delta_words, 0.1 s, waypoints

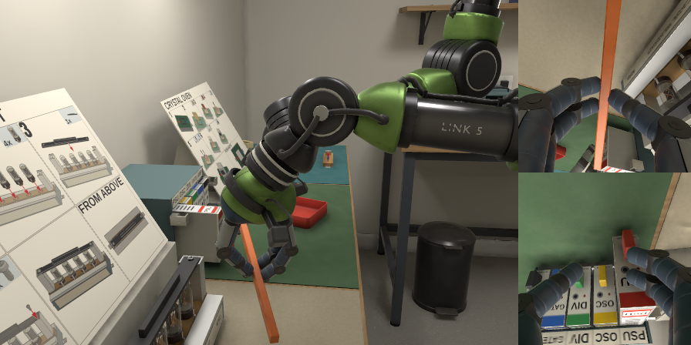R -47 347 786, -47 88 9, -17 1 -99, 41, tips 0 -30 146, 12 29 147, -12 28 146. L -11 304 526, -5 97 25, -98 0 -20, 5, tips 0 11 145, 12 -11 146, -12 -11 146. Base. Camera 1286, -1 31 95, 100 2 0

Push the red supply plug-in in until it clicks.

R left 43 down 2 away 13 tipaway 0 open 1t500501500i500500500m500501501 L right 0 tipaway 0 close 5t500487495i500513494m500512495 B500500500
